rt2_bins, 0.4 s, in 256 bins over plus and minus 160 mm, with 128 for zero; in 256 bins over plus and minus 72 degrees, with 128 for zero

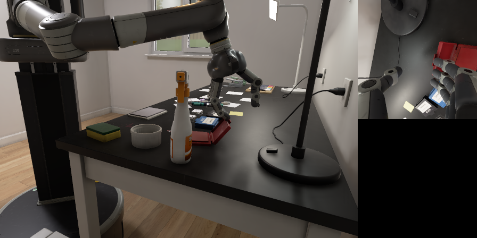R 509 630 106, 13 34 -93, -29 -89 -36, 76, tips 0 -51 176, 30 48 178, 0 48 178, -30 48 178. Camera 1090 234 262, -91 31 -29, 32 95 2

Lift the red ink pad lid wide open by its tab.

0 134 140 117 133 126 127 128 128 128 128 128 128 128 128 128 128 128 128 128
